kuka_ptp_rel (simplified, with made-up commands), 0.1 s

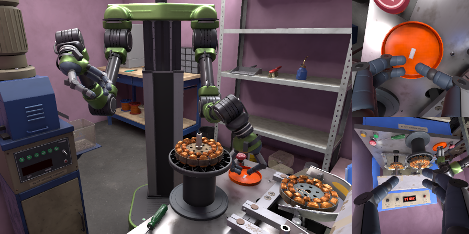R joints 8 40 111 19 -90 -127, 699 -171 315, 39 69 -61, -87 49 0, 44, tips 0 -31 146, 12 30 147, -12 30 146. L joints 0 35 78 -35 -92 -123, 690 289 21, 0 0 -100, 42 91 0, 15, tips 0 17 130, 12 -15 130, -12 -15 130. Torso joints 596. Camera 1413 36 480, -94 3 -33, 3 100 0

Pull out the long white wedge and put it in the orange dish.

R: GRIP(44.2)
L: PTP_REL {A1 0.14, A2 0.69, A3 1.88, A4 -0.09, A5 -2.02, A6 -1.60}
L: GRIP(15.3)
